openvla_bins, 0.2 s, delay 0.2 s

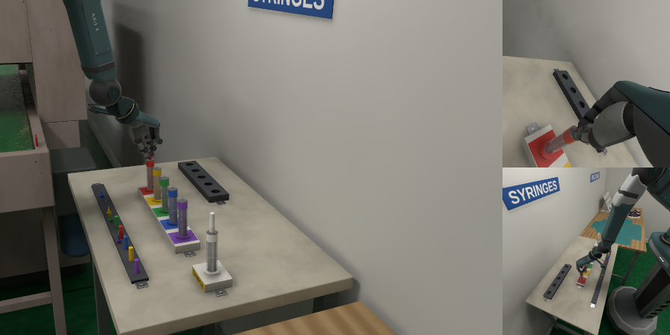R -283 -41 1429, 5 91 40, 65 -34 68, 0, tips 15 40 124, 16 57 125, 6 44 70. Base. Camera 597, 3 -94 -34

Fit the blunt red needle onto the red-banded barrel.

128 125 126 128 128 128 0 128 127 129 128 130 129 128 128 128 128 128 128
